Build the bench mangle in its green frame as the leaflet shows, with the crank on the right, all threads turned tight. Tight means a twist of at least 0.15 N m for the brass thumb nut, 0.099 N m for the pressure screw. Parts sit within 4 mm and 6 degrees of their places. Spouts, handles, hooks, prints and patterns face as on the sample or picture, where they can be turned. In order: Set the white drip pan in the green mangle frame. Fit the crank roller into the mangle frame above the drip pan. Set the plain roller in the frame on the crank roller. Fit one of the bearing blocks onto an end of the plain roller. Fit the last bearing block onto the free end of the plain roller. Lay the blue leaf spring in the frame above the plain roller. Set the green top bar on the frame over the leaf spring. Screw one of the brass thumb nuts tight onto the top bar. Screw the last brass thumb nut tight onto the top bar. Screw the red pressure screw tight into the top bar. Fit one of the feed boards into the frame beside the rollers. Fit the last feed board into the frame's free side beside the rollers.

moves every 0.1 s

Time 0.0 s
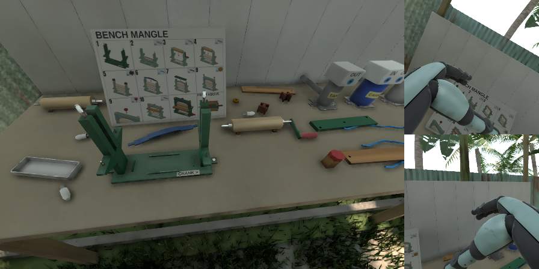C546 R557503293457548576564457564081t513490603i518589604m503590605e628524236 L449496290570518569568511428081t513510603i518411604m503410605e384510193

R500499499 L500499499m500501500
L502500499500501501500t500495501i500505501m500505500
L504502498499502503500
L508506498498504505500i500505501m500505500
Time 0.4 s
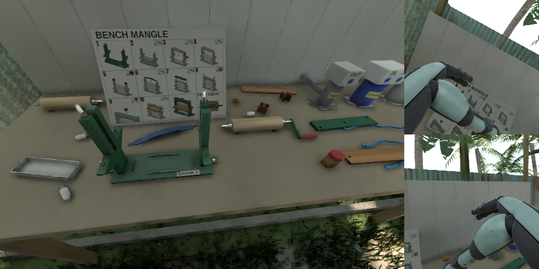C546 R557503293457548576564457564081t513490603i518589604m503590605e628524236 L450497290571521567566512426078t513506604i518416605m503415605e384510193

R500498498 L512510499498506507500t500494500i500505500m500505500
L516514499497509510500t500497500i500503500m500501500
L520518498497512512500t500487501i500508501m500504500
L523523497497515514500t500499500i500501500
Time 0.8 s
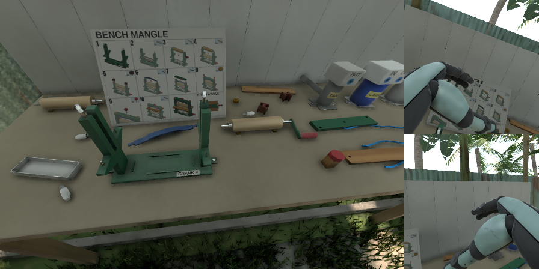C546 R557503293457548576564457564081t513490603i518589604m503590605e627524236 L458505290575536555552519416066t513499605i518422606m504418605e382510198

L524528495497518516500t500487501i500508501m500505500
L521532492498522516500t500504499i500498499m500501500
L517536489499525515500e473533544
L510534490500522512500t500507499e471548554
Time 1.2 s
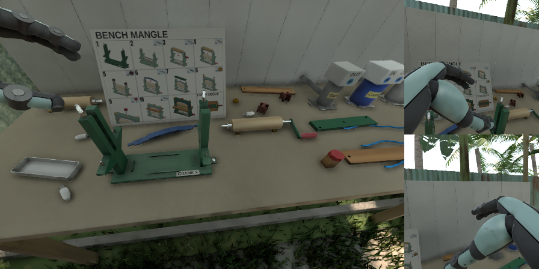C546 R557503293456548576564457564081t513490603i518589604m503590605e627524236 L467521286578555528517525405065t513499605i518422605m504421605e375517212

L496523495501514506500e477551538
L488516497502509503500e485541511
L484515495503508502500e489534492
L483517495503507502500e491528483
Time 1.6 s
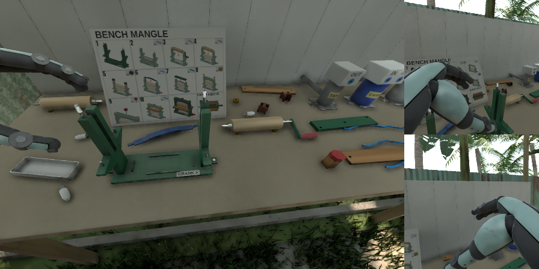C546 R557503293456548576564457564081t513490603i518589604m503590605e628524236 L462529284579558519501529404068t513501604i518420605m504420605e368535220

L472520498503505502500e492535477
L459524500503503503500e492551474
L453526502502502503500
L452526503499500503500
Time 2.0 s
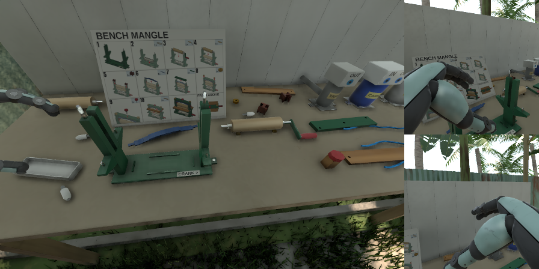C546 R557503294456548576564457564081t513490603i518589604m503590605e628524236 L444541285578560518496532405068t513501604i518420605m504420605e365556210

L454528504497497504500
L457530504495495504500
L459532502493494504500
L460533499493493505500
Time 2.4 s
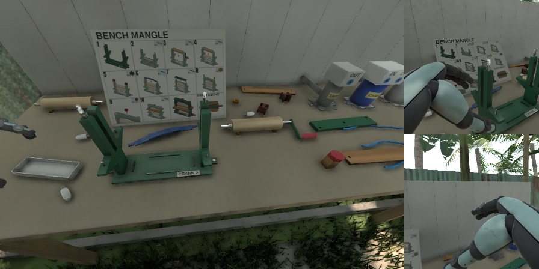C546 R557503293456548576564457564081t513490603i518589604m503590605e628524236 L425555286574565518502525403068t513501604i518420605m504420605e368572200

L462532496492492506500
L466531493492492506500
L473526492493493505500
L479520492494495504500
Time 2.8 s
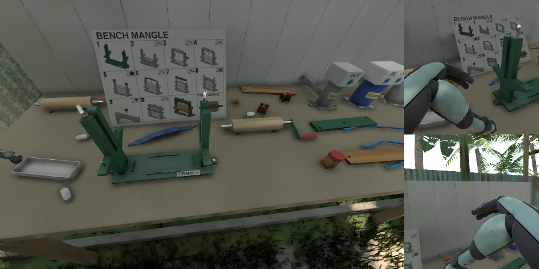C546 R557503294457548576564457564081t513490603i518589604m503590605e628524236 L411569284567572519512515402068t513501604i518420605m504420605e372577190

L485513494496497503500
L491507495497498502500
L497503497
L500500499
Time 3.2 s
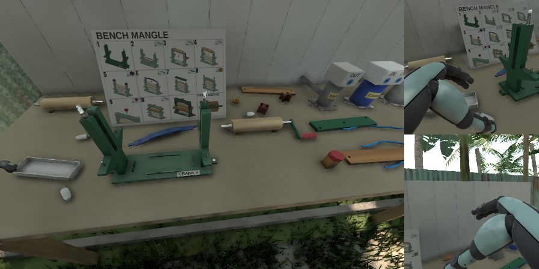C546 R557503294457548576564457564081t513490603i518589604m503590605e628524236 L407572282565574518514511402068t513501604i518420605m504420605e373577187

hold
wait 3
L501497498
hold
hold
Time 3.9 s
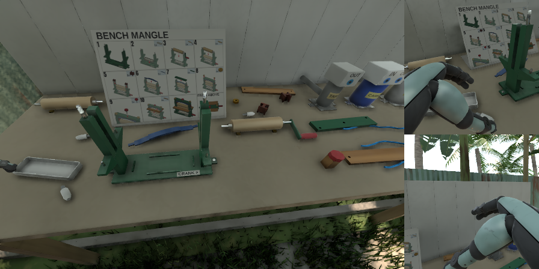C546 R557503294457548576564457564081t513490603i518589604m503590605e628524236 L407572282565574518514511402068t513501604i518420605m504420605e373577187

hold
R501497498 L500496499
R501491497501500500500e500493497 L500490498501500500500e498486496
R500483496e500483492 L501483497e498473493
R501477495e500475489 L501477497e497467494
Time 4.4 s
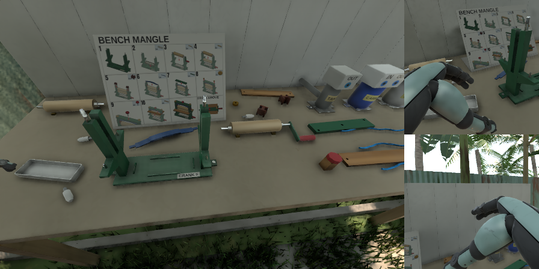C546 R557503294457548576564456564081t513490603i518589604m503590605e628522236 L407571283565574518514512402068t513501604i518420605m504420605e372573186

R501473495e500472488 L501473497e496465496
R501473498e499472488 L500472498e496465497
R500478500e500474489 L500477500e497470498
R500480500e500475489 L500480501e498474498
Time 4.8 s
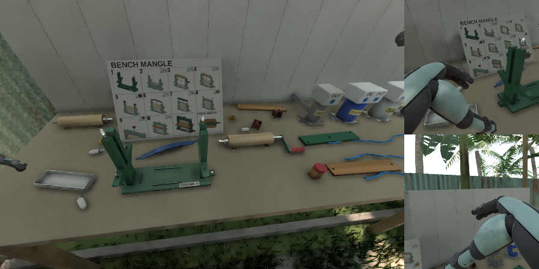C542 R556504301456548576563456564081t513490603i518589604m503590605e627523239 L406572290565574518514512402068t513501604i518420605m504420605e370571192

R501480500e501475489 L500480500e498474497
R501478499e500474488 L501478499e498473497
R501479499e500474489 L501479499e498474498
R501480499e499474489 L500480499e498474498
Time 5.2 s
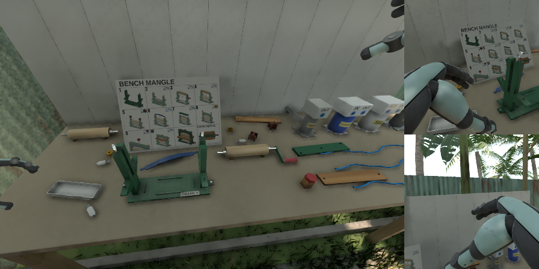C539 R555507308456548576563456564081t513490603i518589604m503590605e626524241 L406575297565574518514512402068t513501604i518420605m504420605e369572198

R500481500e499474489 L500480500e498474498
R500481501e499474489 L500481500e498476499
R501482501e499474489 L500481500e499476499
R501484500e499474489 L501484500e499476498
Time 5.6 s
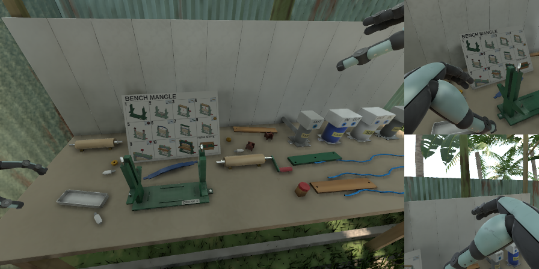C537 R555509315456548576563456564081t513490603i518589604m503590605e625523241 L405578303565574518514512402068t513501604i518420605m504420605e368572203

R501491500e499481492 L501491500e499483499
R501497500499500500500
L500499500499500500500
L500498500
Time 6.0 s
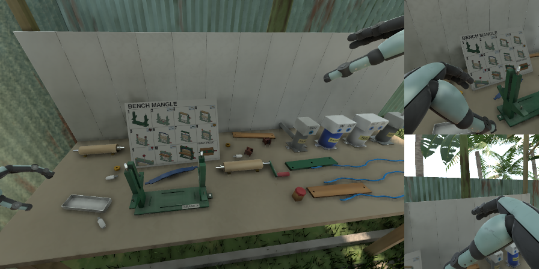C536 R555513317456549576563457564081t513490603i518589604m503590605e625523242 L405581306565574518514511402068t513501604i518420605m504420605e367572205

hold
R501498499
L501500498
L500506499501500501500
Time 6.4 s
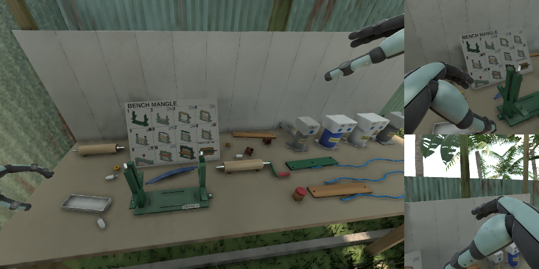C536 R555512317456549576563457564081t513490603i518589604m503590605e625522241 L405581305565574518514511402068t513501604i518420605m504420605e367572205

L497514501
R500498499 L493522502502500502500
L488529505502501503500
L482535511502502505500
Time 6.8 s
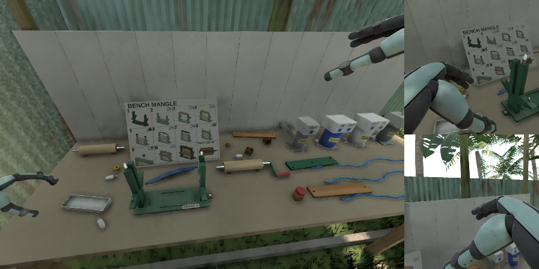C536 R555512317456549576563457564081t513490603i518589604m503590605e625522241 L402591307563575519513514402068t513501604i518420605m504420605e369578205

L478539517501503507500
L479540521499504508500
L481540524497505508500
L483539528496506507500e502516537
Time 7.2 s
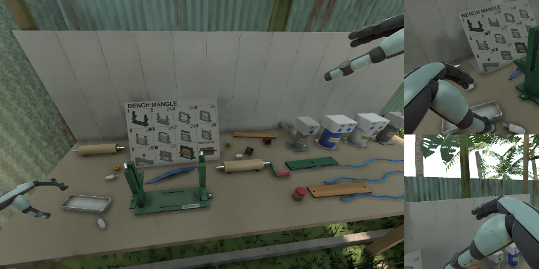C536 R555512317456549576563457564081t513490603i518589604m503590605e625522241 L394608315557581515506514401068t513501604i518420605m504420605e369585214

L485538530495506507500e504517541
L486535530495505507500
L489532527495505506500
L493526521495504506500
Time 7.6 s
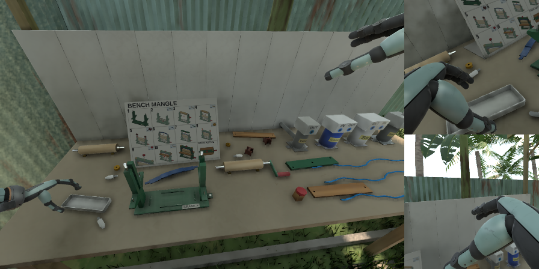C536 R555512317456549576563457564081t513490603i518589604m503590605e625522241 L386627328550587502494506400068t513501604i518420605m504420605e372592232

L496519515496503505500
L499513509497502503500
L501507504498501502500
L501502501
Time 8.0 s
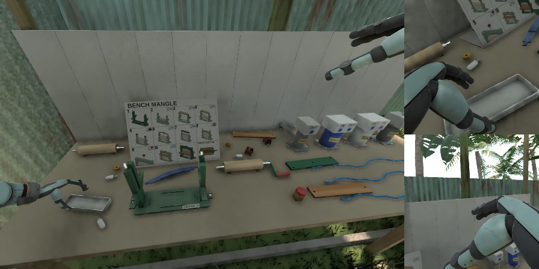C536 R555512317456549576563457564081t513490603i518589604m503590605e625522241 L385635333546589495490500400068t513501604i518420605m504420605e374594240

hold
hold
L503501499
L505506499
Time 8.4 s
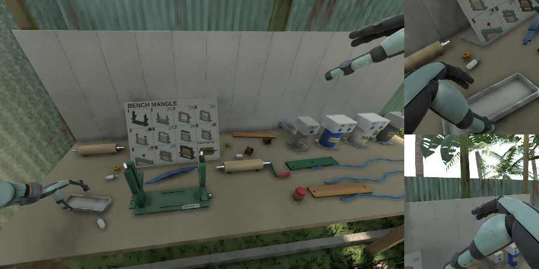C536 R555512317456549576563457564081t513490603i518589604m503590605e625522241 L386636333545589496491500400068t513501604i518420605m504420605e374595241

L507510499
L508511499500500501500
L507509500
L506506500
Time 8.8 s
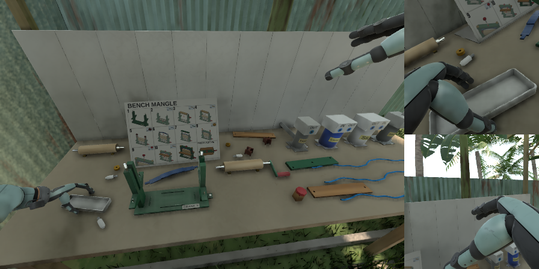C536 R555512317456549576563457564081t513490603i518589604m503590605e625522241 L389641334545589495490500400068t513501604i518420605m504420605e376597241

L503502499
hold
hold
Lt500496500i500504500m500503500
Lt500491500i500510500m500508500
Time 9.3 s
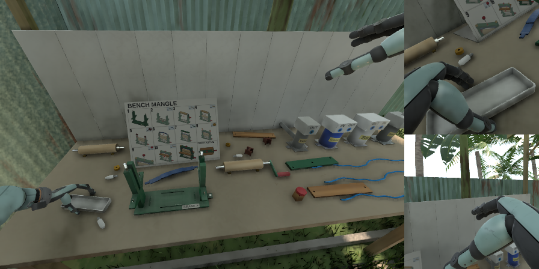C536 R555512317456549576563457564081t513490603i518589604m503590605e625522241 L389642333545589496490500400065t513499604i518422605m504422605e376598241

Lt500487500i500513500m500512500
Lt500497500i500502500m500501500
Lt500492500i500504500m500502500
Lt500488499i500507499m500502499
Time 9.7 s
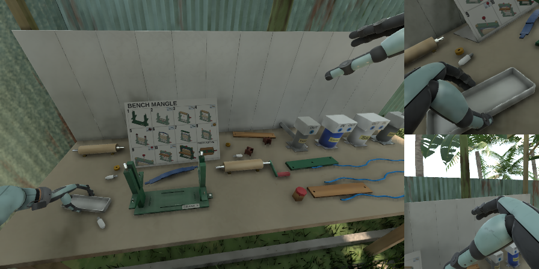C536 R555512317456549576563457564081t513490603i518589604m503590605e625522241 L389641333545589496491500400051t513491604i518429605m504427605e376598241

Lt501482498i500512499m500506499
hold
Lt501483498i499513499m500506500
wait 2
L501492499t502483498
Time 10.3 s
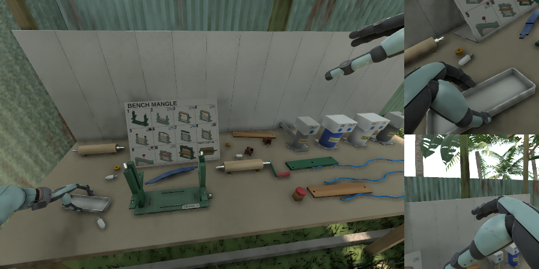C536 R555512317456549576563457564081t513490603i518589604m503590605e625522241 L389641333545589496491500400047t512490604i517431605m503430605e376598241

L501483499
L504472497
L509464494499500500500
L518458489498499501500t501483497m500509498
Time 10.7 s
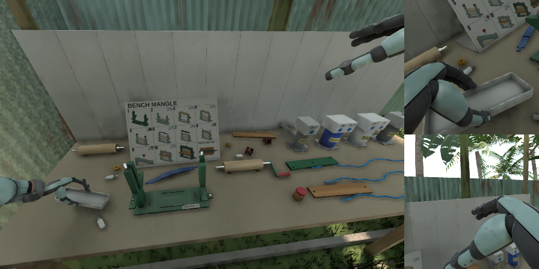C536 R555512317456549576563457564081t513490603i518589604m503590605e625522241 L392628332544590495491499400045t513489605i517434605m503429606e373592239

L528456484497499501500
L535459481
L539463480498500500500
L541465480497499500500e493476496
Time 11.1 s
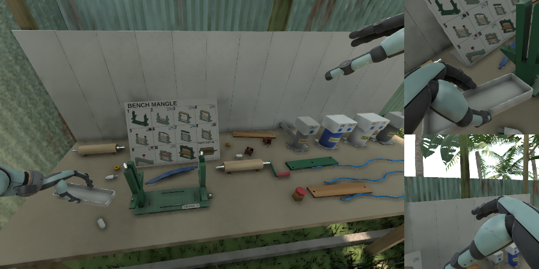C536 R555512317456549576563457564081t513490603i518589604m503590605e625522241 L407612324542590492492495400044t513488604i517434605m503429606e367579234

L543467480497499500500
L545469481498499500500
L546470482498499500500
L547471484498499500500
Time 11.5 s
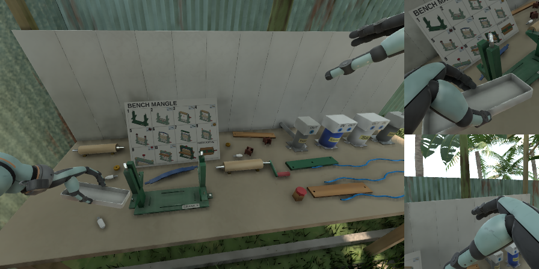C536 R555512317456549576563457564081t513490603i518589604m503590605e625522241 L427599316542590490495492400044t513488604i517434605m503429606e365568235

L549472485498499499500
L550475488498498499500e507496534
L552478491499498500500t499483497m501509498e511502544
L554483496500498500500e519504554
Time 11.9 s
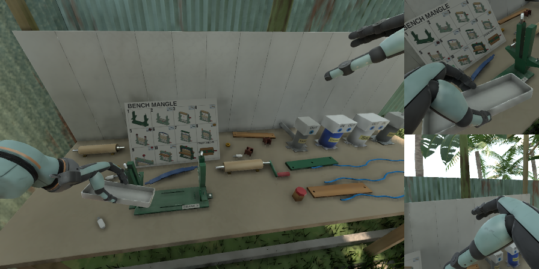C536 R555512317457549576563457564081t513490603i518589604m503590605e625522241 L449590311541590490498490401044t513488604i517434605m503429606e368565250

L554491501500497499500e526508558
L549506510501496499500
L541521518501496499500
L528533523502496499500
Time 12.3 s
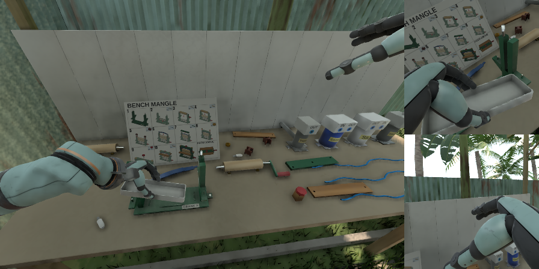C536 R555512317457549576564457564081t513490603i518589604m503590605e624522240 L469595317542590493503490401044t512488604i517434605m503429606e381571273

L515542526503496499500
L506546527503496499500
L500547527504496499500
L497548526504496499500
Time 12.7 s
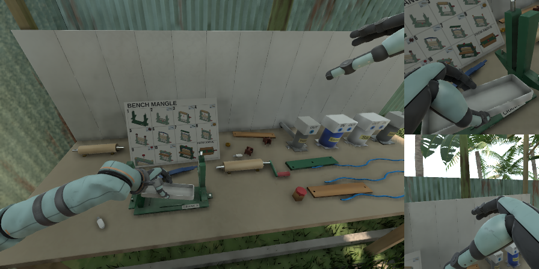C536 R555512317456549576563457564081t513490603i518589604m503590605e625522241 L473613328543590498508494400044t512488604i517434605m503429606e389587275

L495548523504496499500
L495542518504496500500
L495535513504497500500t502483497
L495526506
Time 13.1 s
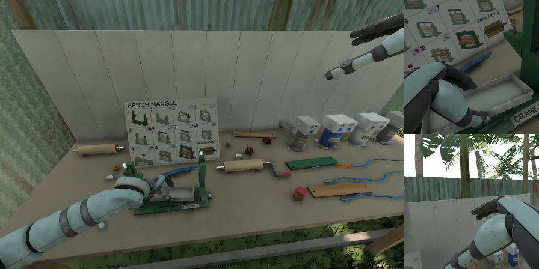C536 R555512317456549576563457564081t513490603i518589604m503590605e624522241 L472631337544590505512499401044t512488604i517434605m503429606e393599270

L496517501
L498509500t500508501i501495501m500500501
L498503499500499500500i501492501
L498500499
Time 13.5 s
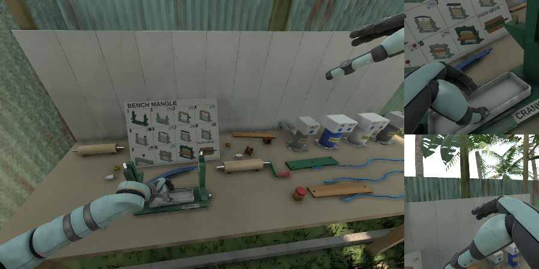C536 R555512317456548576563457564081t513490603i518589604m503590605e624522241 L471636338544590506513500401035t513484604i518436605m504437604e394602269

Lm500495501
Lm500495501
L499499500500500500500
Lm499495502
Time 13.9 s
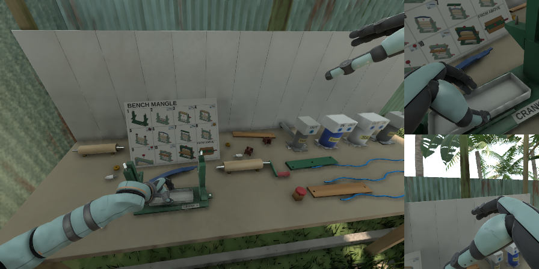C536 R555512317456549576563457564081t513490603i518589604m503590605e624522241 L471635338544590506513500401041t512488604i518434605m504435605e394602269

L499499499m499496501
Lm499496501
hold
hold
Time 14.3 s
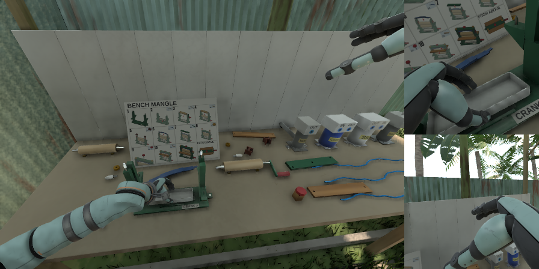C536 R555512317456549576563457564081t513490603i518589604m503590605e624522241 L471635338544590506513500401042t513488604i518434605m503432606e393602269

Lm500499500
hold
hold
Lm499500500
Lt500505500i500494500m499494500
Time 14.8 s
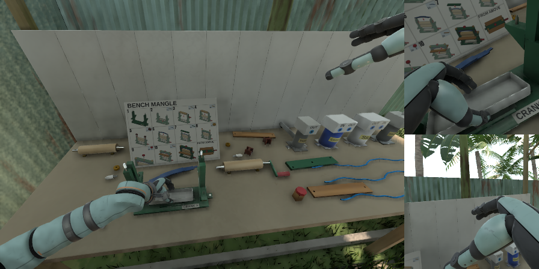C536 R555512317456549576563457564081t513490603i518589604m503590605e624522241 L471635338544590506513500401042t513488604i518434605m504432605e394602269

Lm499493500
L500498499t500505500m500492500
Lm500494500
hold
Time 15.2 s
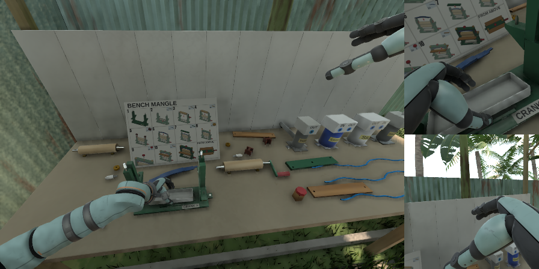C536 R555512317456549576563457564081t513490603i518589604m503590605e624522241 L471635338544590506513500401053t512493604i518428605m503425605e394601269

Lm500501500
Lt500506500i500494500m500498500
hold
L498495499
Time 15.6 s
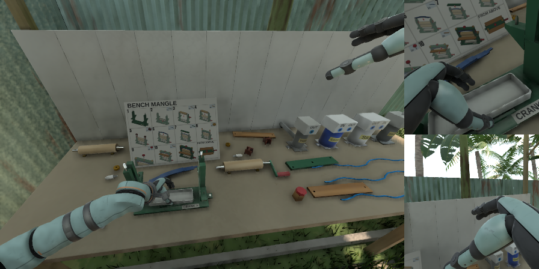C536 R555512317456549576563457564081t513490603i518589604m503590605e624522241 L471635338544590506513500401058t512495605i518425605m503424605e394601269

L495490499
L494487498
L494486498
L495490498
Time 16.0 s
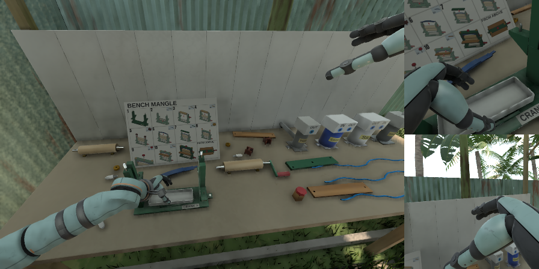C536 R555512317456549576563457564081t513490603i518589604m503590605e624522241 L469631337544590506513500401064t512499604i518422605m503423605e391599269

hold
L499497499
hold
hold
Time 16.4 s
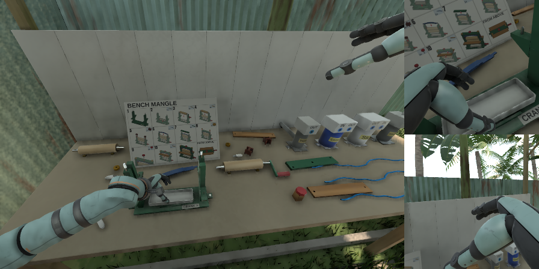C536 R555512317456549576563457564081t513490603i518589604m503590605e624522241 L468630337544590506513500401064t512499604i518422605m503423605e391598269

hold
hold
L499499499
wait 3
L501504500
L502509500500501500500
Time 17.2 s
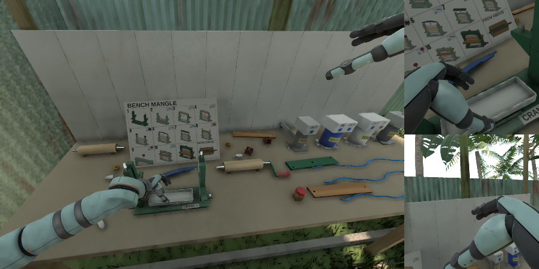C536 R555512317456549576563457564081t513490603i518589604m503590605e624522241 L468631338544590506513500401064t512499604i518422605m503422605e391599269

L503513500
L504515501501502500500
L503513501
L502509500
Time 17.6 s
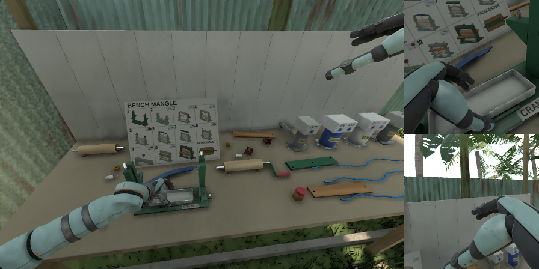C536 R555512317456549576563457564081t513490603i518589604m503590605e624522241 L470638338544590505511501401064t512499604i518422605m503422605e393602268

L501504499
hold
hold
Lt500497500i500504500m501503500
Lt500491500i500509500m501508500
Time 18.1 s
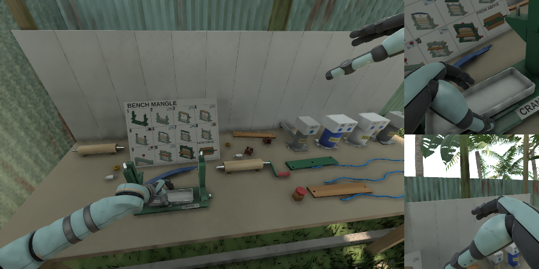C536 R555512317456549576563457564081t513490603i518589604m503590605e624522241 L470639338544590506511501401061t512498604i518424605m503424605e393603268

Lt500498500i500502500m500501500
Lt501492500i500504500m500502500
Lt500497500i500504500m500503500
Lt500496500m500505500
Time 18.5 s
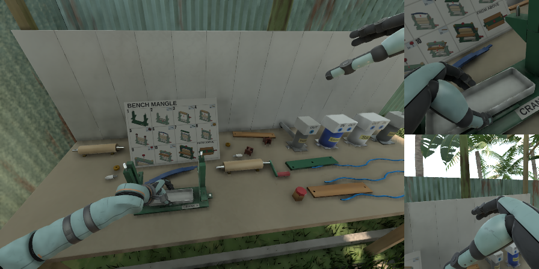C536 R555512317456549576563457564081t513490603i518589604m503590605e624522241 L470639338544590506511501401051t513492605i518429605m503427605e393603267

Lt500501500i500501500m500505500
Lt501500500m500502500
Lt500493500i500504500
Lt501485499i499509500m500503500
Lt501481498i499511499m500504499
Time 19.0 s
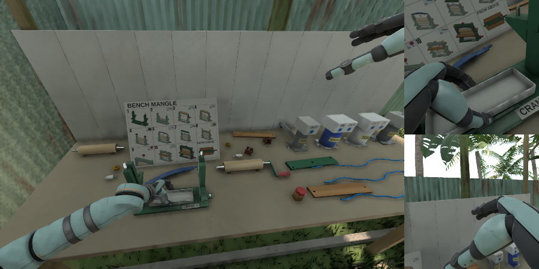C536 R555512317456549576563457564081t513490603i518589604m503590605e624522241 L470639338544590506511501401048t513491605i518430605m503430606e393602268

Lm500505499
Li500512499m500506499
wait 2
L502499500
L504499500
L502500500
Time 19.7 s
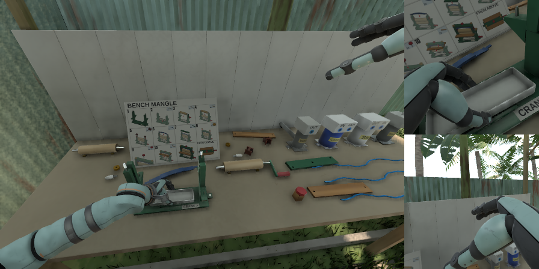C536 R555512317456549576563457564081t513490603i518589604m503590605e625522241 L471639339544590506511501401047t513490605i518431606m503430605e394603268

L500500500500501498500
L500501499
L500502499501500498500
hold
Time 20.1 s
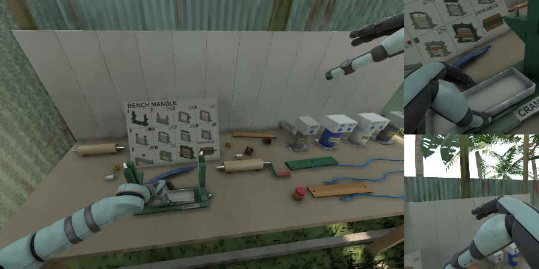C536 R555512317456549576563457564081t513490603i518589604m503590605e625522241 L471639339546588506511501401047t513491605i518431606m504431605e394603267

L500501499
L500501499499500500500
hold
hold
L500499499500500500500t500482497
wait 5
